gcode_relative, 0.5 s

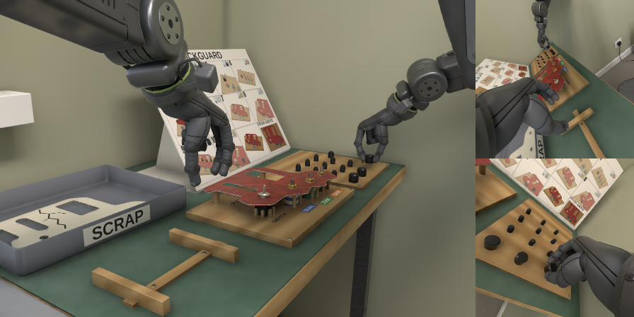R 502 -326 26, 0 0 -100, 98 18 0, 13, tips 13 27 104, 20 52 105, 5 52 105, -8 33 49, -18 34 45. L 383 177 108, 0 0 -100, -38 92 0, 40, tips 13 -13 104, 20 -66 105, 6 -65 105, -8 -34 56, -18 -33 50. Base. Camera -68 461 273, 78 -57 -26, -59 -81 1

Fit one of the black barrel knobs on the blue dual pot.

T1 G91 G1 X-14.4 Y64.8 Z39.8 A-0.1 B-0.1 C3.7 S0.0
T1 M100 (ring) 0.1 0.9 -0.7
T1 M100 (little) -0.2 1.0 -0.6
T2 G91 G1 X0.0 Y0.0 Z0.0 A0.0 B0.0 C0.0 S39.4
